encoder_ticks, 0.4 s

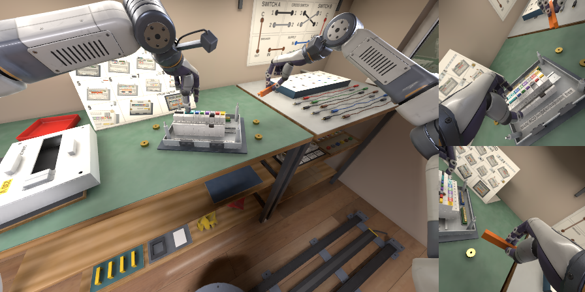R joints 103 44 -77 69 105 -64 -17, 693 -222 142, 18 17 -97, 71 66 25, 6, tips 14 36 124, 24 56 126, 6 58 125, -10 43 56, -22 42 51. L joints 120 31 -93 96 88 -77 53, 572 66 134, 0 0 -100, -97 24 0, 37, tips 15 -11 125, 15 -82 126, 6 -44 75, -10 -40 66, -21 -39 60. Torso joints 466. Base. Head -2 41. Camera 134 -3 336, 75 -3 -66, -4 -100 0
3217,2546,1171,2831,3245,1318,1860,6,14,36,124,24,56,126,6,58,125,-10,43,56,-22,42,51,3415,2406,987,3138,3048,1175,2648,37,15,-11,125,15,-82,126,6,-44,75,-10,-40,66,-21,-39,60,466,0,0,2048,2024,2517

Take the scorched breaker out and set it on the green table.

3216,2547,1172,2831,3244,1316,1854,0,17,54,117,22,47,123,6,52,122,-10,43,56,-21,41,51,3408,2276,971,3037,3021,1154,2749,37,15,-12,125,15,-82,126,6,-43,74,-10,-40,66,-21,-39,60,467,0,0,2048,2025,2517
